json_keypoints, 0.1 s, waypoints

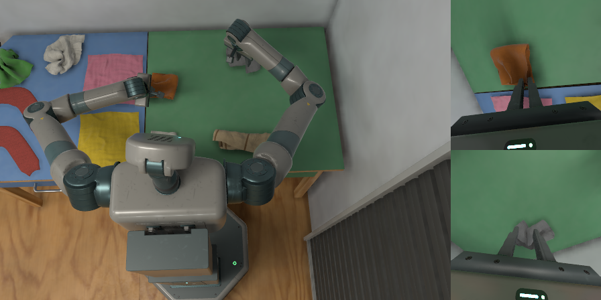R 688 -251 942, 17 -13 -98, 61 79 0, 40. L 604 145 845, 42 -7 -91, -89 14 -43, 12. Base. Camera -215 -135 2357, 34 -2 -94, -3 -100 1
{"right": {"points": [667.4, -236.4, 1059.0, 669.6, -275.1, 941.6, 705.9, -227.7, 941.8]}, "left": {"points": [553.4, 153.2, 953.5, 589.6, 147.1, 838.1, 617.8, 142.6, 851.6]}, "base": [0.0, 0.0, 0.000]}

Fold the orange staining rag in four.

{"right": {"points": [667.3, -236.3, 1059.0, 669.6, -274.9, 941.6, 705.9, -227.6, 941.9]}, "left": {"points": [551.1, 155.4, 954.2, 586.8, 149.1, 838.7, 615.1, 144.6, 852.0]}, "base": [0.1, -0.1, -0.001]}
